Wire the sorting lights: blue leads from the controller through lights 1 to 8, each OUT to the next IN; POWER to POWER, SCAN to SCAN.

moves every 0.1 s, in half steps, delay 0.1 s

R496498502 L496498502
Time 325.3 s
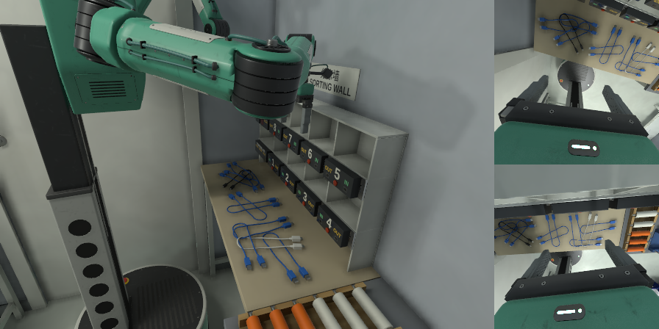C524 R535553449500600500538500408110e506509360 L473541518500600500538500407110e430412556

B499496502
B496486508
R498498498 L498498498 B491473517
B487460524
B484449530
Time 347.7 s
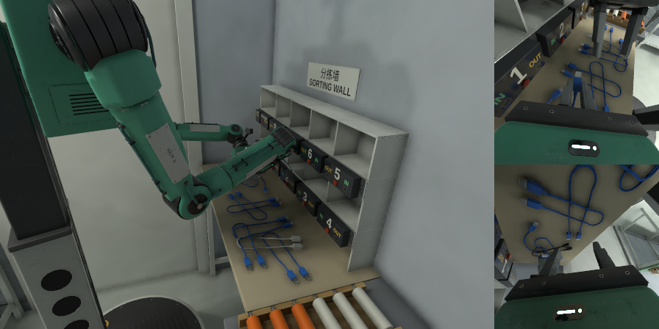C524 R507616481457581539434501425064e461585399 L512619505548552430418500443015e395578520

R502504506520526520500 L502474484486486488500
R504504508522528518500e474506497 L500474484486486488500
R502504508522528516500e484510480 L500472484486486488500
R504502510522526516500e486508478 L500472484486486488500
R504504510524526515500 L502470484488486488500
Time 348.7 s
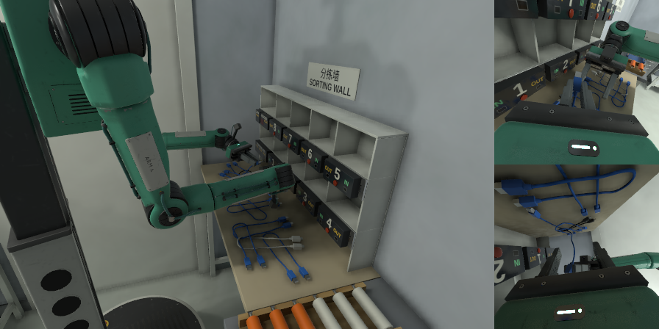C524 R510619488468543584407500464064e446589395 L512605498574523436435500424015e382586506

R485504560514516506500e502500498 L500470492496492492500
R478500576506506502460e514496514 L500472496498496496500
R476504583502500500460e526492521 L500466498
R476514575500500500460e525492525 L498456498
R485530546498500498478e520492520 L498428496502502502500
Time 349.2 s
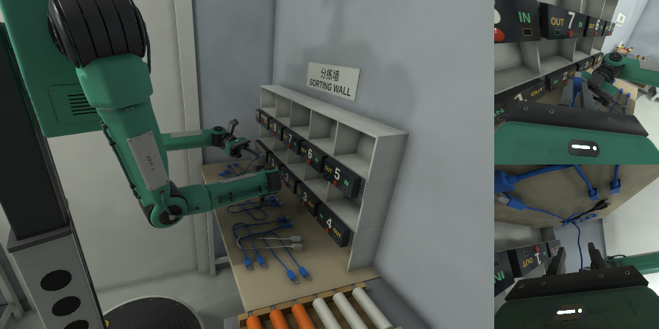C524 R505620506474534591404500473024e450588398 L513596497577517439438500421015e380587505

R490542520e522496508 L498408492504508504500
R496544504498500498500e528498493 L500410488508516510500
R500540498496500498500e524498495 L502432486514524516500
R500532498494500498500e514496502 L504444482518528518500
R500524500 L502446482520528518500
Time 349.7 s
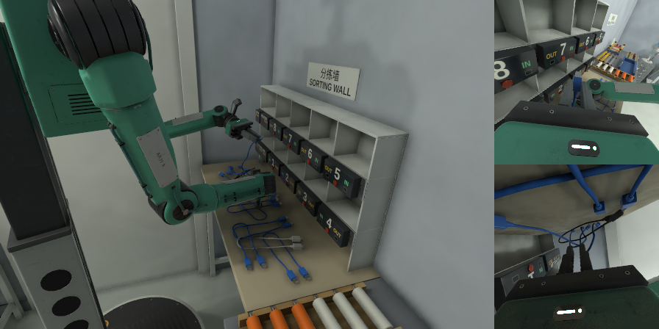C524 R504631511474536590404500472013e454587398 L513577495567529432429500430015e388580519

R498516500496500498500 L500430482516526514500
R498512498 L498410482512526510500
L498396482506522504500
R500500496500500500509 L498394484502518502500
L498406488500514500500
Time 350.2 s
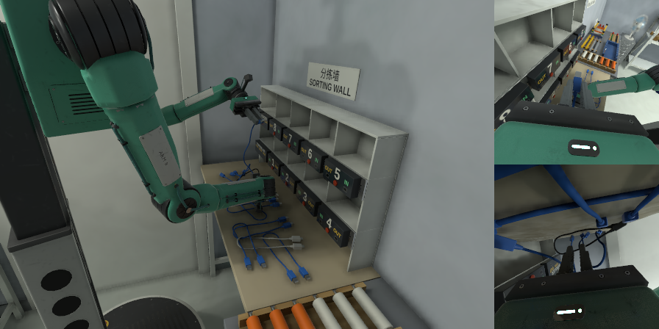C524 R504635511475539589404500472013e455587399 L513556491548542423415500447015e403569531

R498498498 L498422492
L500430494
L500432496
L498432498
R500496498500500500517 L498434498
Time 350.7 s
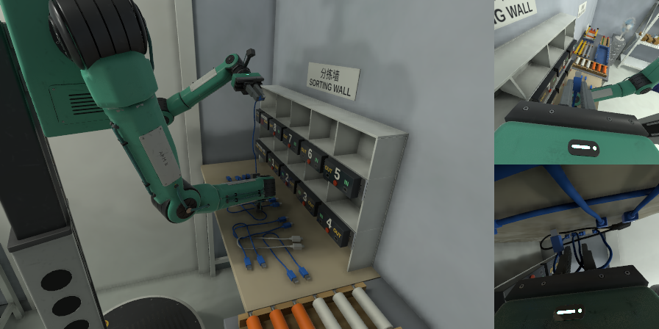C524 R504635511475539589404501472021e455587399 L513536489544543421413500451015e410562535

R498496494498500500500 L498430498
R496494488494500502500 L500424496498502498500
R498476480486500502500 L498432494
R499458472480500500500 L498442494
R501454468478500500500 L498456496
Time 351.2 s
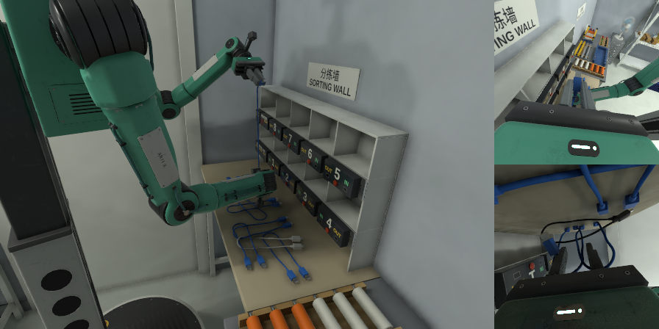C524 R505626509477542588404503473038e453588394 L513524489543545421412500452015e416555538

R503454470480500502500 L498474498
R505456470482500502500 L498486498
R505460470484500500500
R505466474488500498500
R506474480492500498500
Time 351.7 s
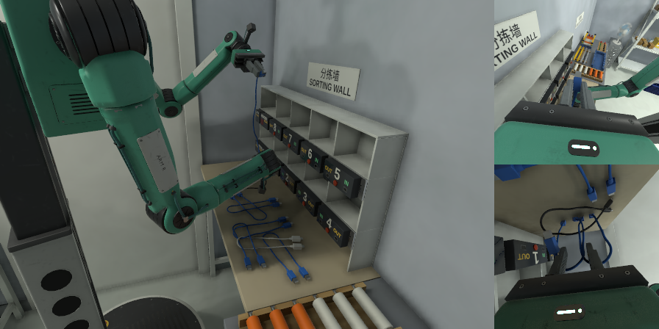C524 R506614502478555581404500473038e455589389 L513519489544542420412500452015e417555538

R502484488
R500492494
R500496496
hold
hold
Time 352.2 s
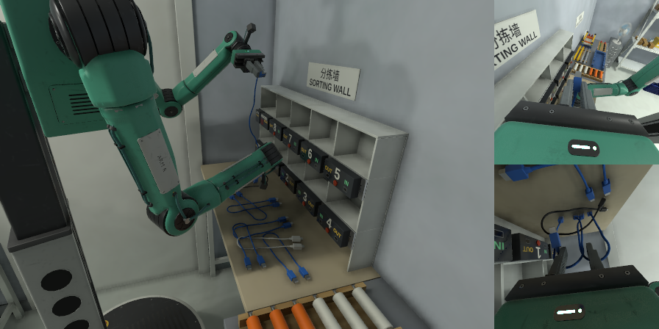C524 R507612500478557579404500473038e455589389 L513520489543542420412500452015e417555538

hold
hold
hold
hold
hold
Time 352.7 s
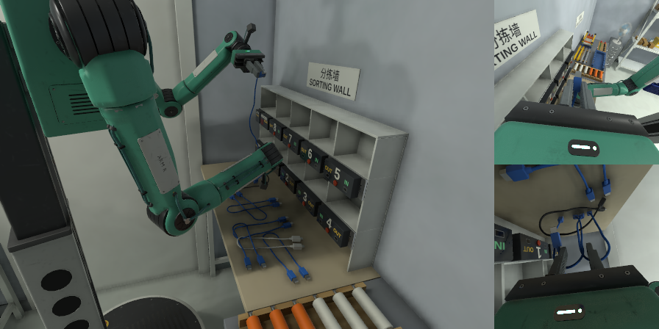C524 R507612500478557579404500473038e455589389 L513520489543542420412500452015e417555538

hold
R498496498
R498498496498500500500
R500504494494500498500
R504514488490500496500
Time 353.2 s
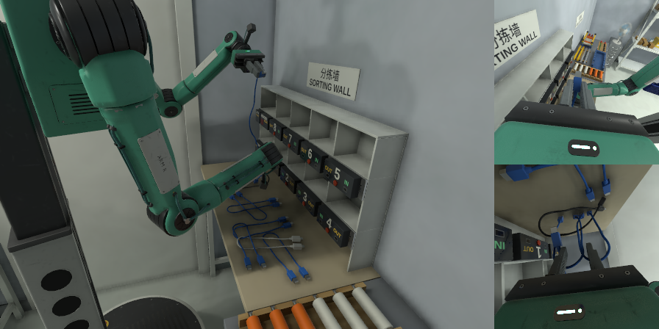C524 R507612499478558579404500473038e455589389 L513520489543542420412500452015e417555538

R506528478482500494500
R507538468474500493500
R509546464468500491500
R509550462466500491500
R507556464462500491500 L498492500
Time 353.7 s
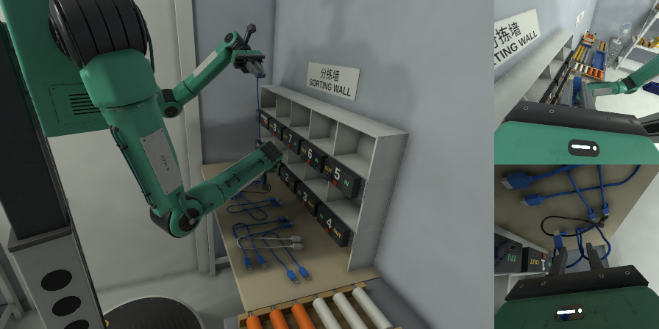C524 R509620493482574565404501473038e459589386 L513521489543543421412500452015e417555538

R505560468460500491500
R501564472460500493500
R501556470464502497500
R499528468474502501500
R497500466486502506500
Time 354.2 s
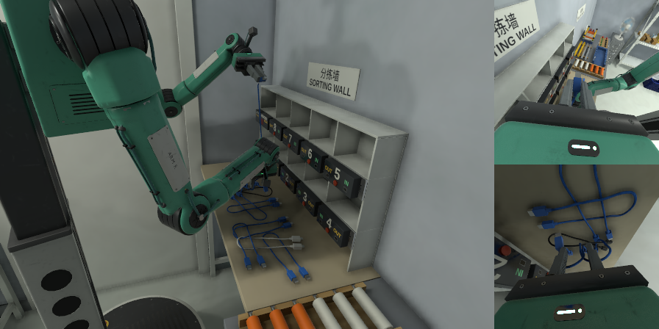C524 R512629486491590543404503473038e462588387 L513520489543543421412501452001e417554538

R504446480500500504500e518498492
R504454484502500504500
hold
R498496498
L498500498
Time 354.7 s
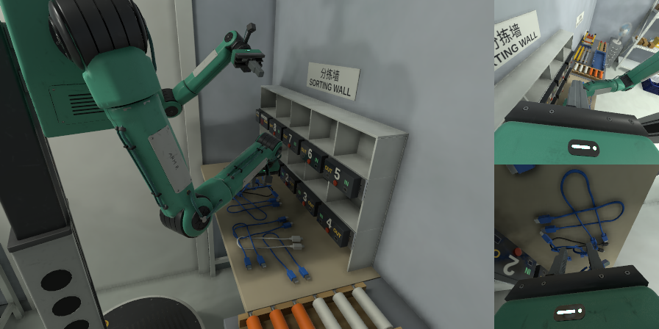C524 R512622483488590542404500473039e464588385 L513519489544542420412500452000e417555538

L498498498
hold
R500498498
L498498498
L498500498500500500530
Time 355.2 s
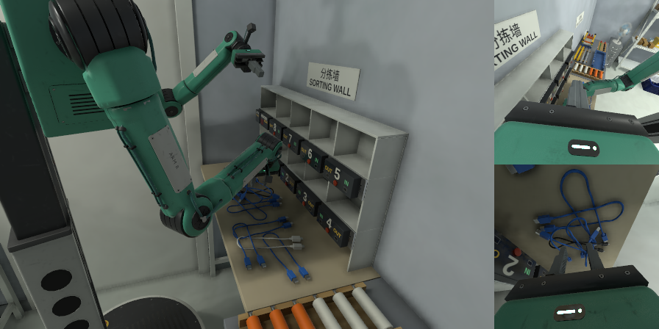C524 R512622483488590542404500473039e464588385 L513519489543542420412500452000e417555538

R498498498502502500500 L496508498504504502500
R496496496 L494522498508508504500
R494492494506504500500 L490542498512516506500
R496490492508504502500 L488560498518522508500
R496490490508506502500 L486570498522524510500
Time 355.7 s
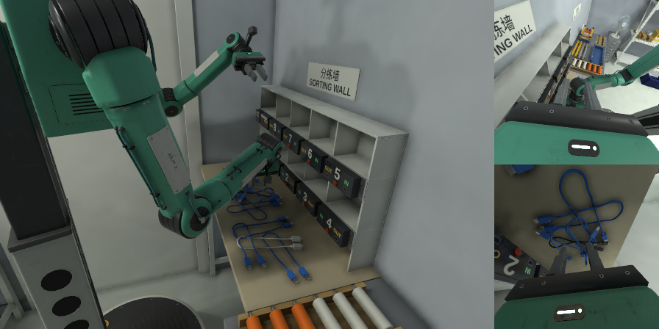C524 R512621482489589545403501475039e462589384 L512526489535549420409500460030e417553539

R496490490508506502500 L486574498524526509500
R492490490510506502500 L486578500526528507500
R494490490510506502500 L484576500526528505500
R494490490508506502500 L484578498526526505500
R494490492508506502500 L486578498526526503500
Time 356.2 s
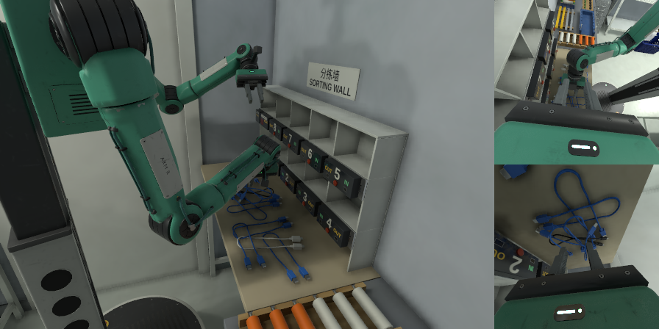C524 R511619480490585552402501480039e458590380 L508546490513568427401500483030e419551540

R492490492510506502500 L486580498528528501500
R492490490510506502500 L486580500528528501500
R494490492510506502500 L486578498526526501500
R494490492510508502500 L486580498526526499500
R494490492510508502500 L486578498526528497500
